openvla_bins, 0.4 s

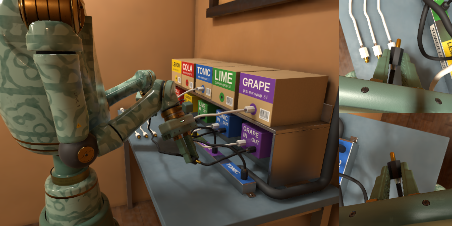R 64 129 692, 38 91 -12, -70 20 -69, 20. L -81 0 1122, 9 66 75, 98 5 -17, 20. Base. Camera 1253, -1 -96 -28

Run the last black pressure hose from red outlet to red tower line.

128 128 128 128 128 128 0 128 128 128 128 128 128 0 122 186 128
